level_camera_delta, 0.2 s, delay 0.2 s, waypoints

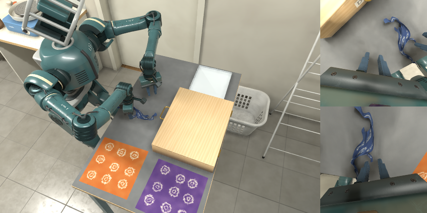R -207 1053 759, 0 100 0, 7 0 -100, 25. L -92 1011 874, 1 100 -4, -95 0 -31, 26. Base. Camera 1091, -4 79 61, 100 5 0

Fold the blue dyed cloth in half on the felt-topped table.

R501507504500504500499 L503500502501495500500 B500500500
